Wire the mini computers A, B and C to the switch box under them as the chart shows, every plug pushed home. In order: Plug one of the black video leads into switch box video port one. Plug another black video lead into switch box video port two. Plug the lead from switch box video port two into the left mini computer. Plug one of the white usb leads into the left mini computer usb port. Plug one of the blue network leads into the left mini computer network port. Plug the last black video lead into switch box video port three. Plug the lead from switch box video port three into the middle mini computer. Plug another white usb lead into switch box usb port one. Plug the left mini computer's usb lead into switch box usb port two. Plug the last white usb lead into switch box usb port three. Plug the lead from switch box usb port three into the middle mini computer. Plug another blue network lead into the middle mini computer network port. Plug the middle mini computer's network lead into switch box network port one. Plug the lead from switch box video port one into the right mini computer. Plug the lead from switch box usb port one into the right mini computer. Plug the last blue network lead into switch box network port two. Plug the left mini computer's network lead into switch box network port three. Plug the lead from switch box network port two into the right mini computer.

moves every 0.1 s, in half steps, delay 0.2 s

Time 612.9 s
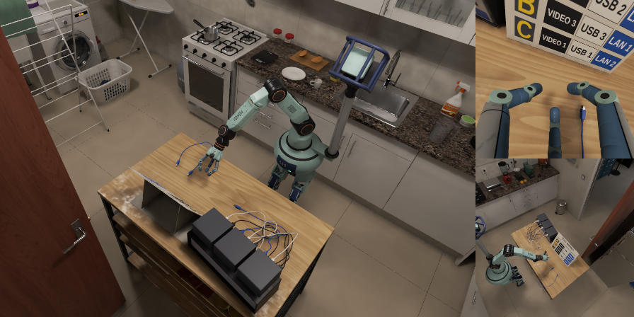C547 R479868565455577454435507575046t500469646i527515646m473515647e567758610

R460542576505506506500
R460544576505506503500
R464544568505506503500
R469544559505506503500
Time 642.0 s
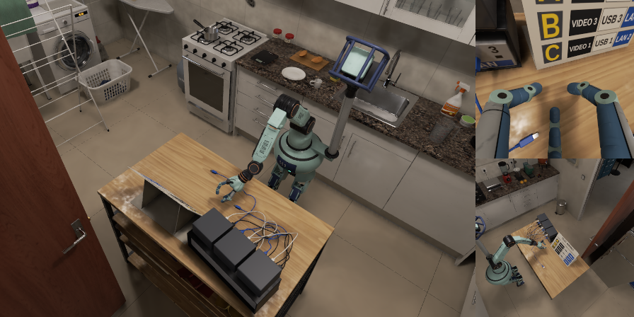C547 R505874525433571478488519597046t500469647i527516647m473515647e581763583

R520508502505538506500
R524510498507538502500
R527508495506536500500
R530506492506534498500
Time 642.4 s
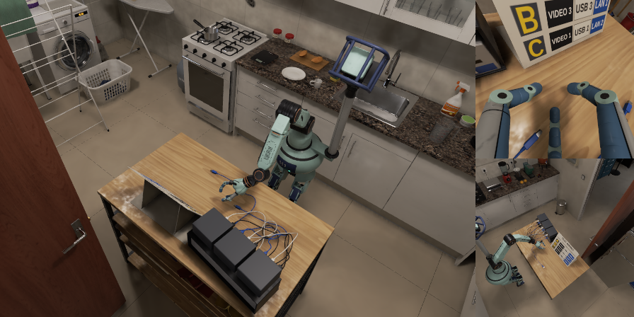C547 R508876527426567499514516598046t500469647i527516647m473515647e583767576

R534508487505536496500
R535508483505536493500
R540508479503534492500
R544508475502534487500
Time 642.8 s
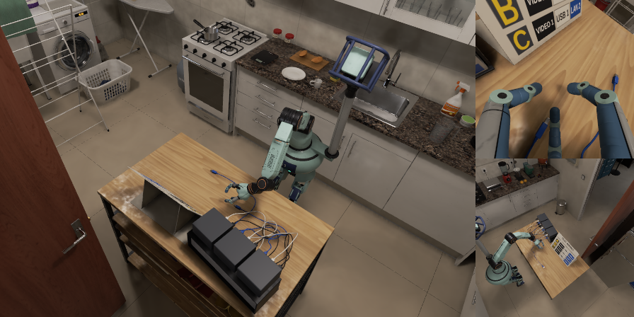C547 R515877526430568521540512591046t500469647i527516647m473515647e586773569

R547508472501532486500
R551508467500528484500
R551508464498524483500
R544510468500514487500
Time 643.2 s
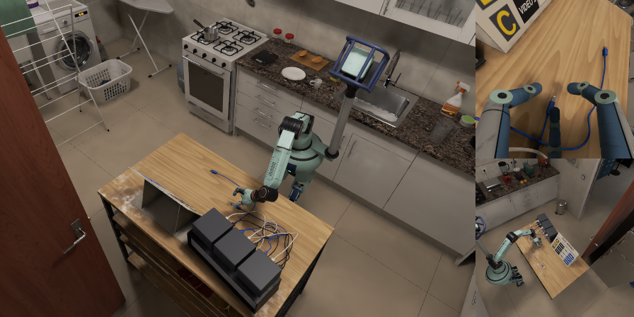C547 R525879522443572539562506578046t500469647i527516647m473515647e587781562

R533510477501506492500
R518506487
hold
hold
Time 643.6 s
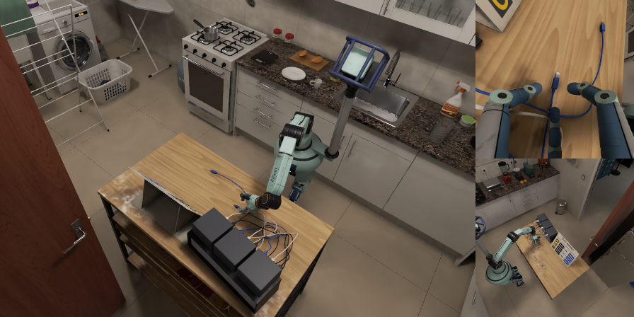C547 R535881515455577545571500570046t500469647i527516647m473515647e589787557

hold
hold
R484514527502506499500t500505500i496497500m504497500
R466530550503512497500
R467544547503512497500t500505500i496497500m505497500
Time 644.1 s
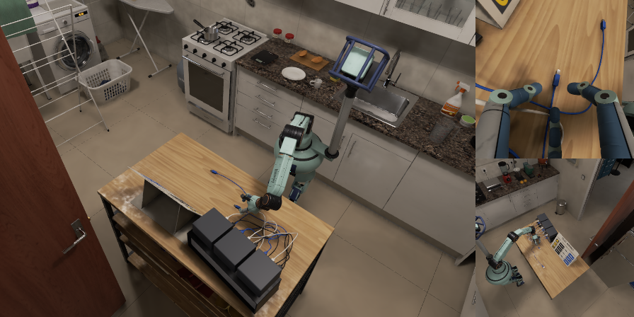C547 R536881515456577545571500570046t500469647i527516647m473515647e589788557

R479550531502508499500t500501500i499500500m501500500
R490544516502504499500t500507498i491495497m509495497
R495530507t500503500i497499500m502499500
R498522501t500506498i492495497m508495497
